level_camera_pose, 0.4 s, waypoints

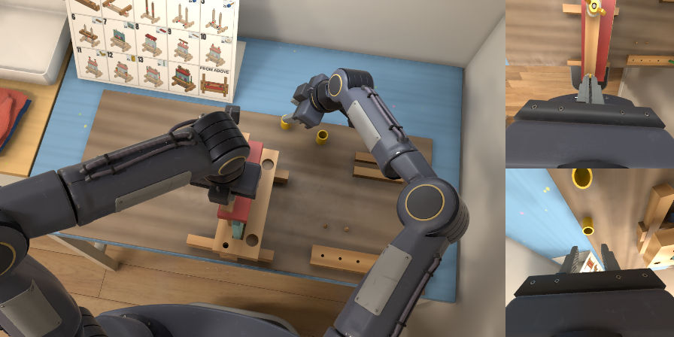R 82 1059 541, -45 87 22, -42 0 -91, 42. L -53 856 272, 0 100 0, 97 0 -24, 3. Base. Camera 1166, -1 94 35, 100 1 0
R521765385455587522458500409042 L487714318500600500597500476003 B500500500

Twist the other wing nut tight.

L487714318500600500597500476041
